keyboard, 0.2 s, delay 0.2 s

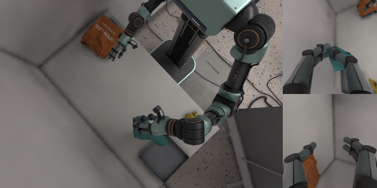R -143 1127 335, -51 49 -71, -36 -87 -33, 70, tips 0 -45 145, 12 43 146, -12 43 146. L -9 792 -24, -75 65 12, 60 59 54, 0, tips 0 4 145, 12 -7 148, -12 -7 145. Base. Camera 1322, 0 99 10, 100 0 0

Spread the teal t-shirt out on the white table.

B 1 -1 0.0
